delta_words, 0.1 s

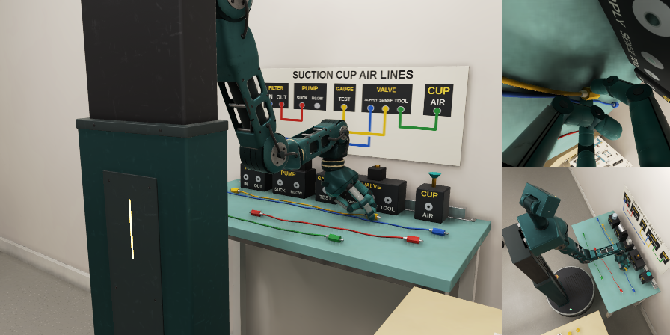R 310 368 1151, 62 74 -25, 69 -67 -28, 24, tips 0 30 106, 13 7 150, -15 8 151. Base. Camera 376, 0 20 98, 100 0 0

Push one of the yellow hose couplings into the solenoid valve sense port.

R up 13 tipaway 0 close 14t500499500i491494495m510494495 B500500500
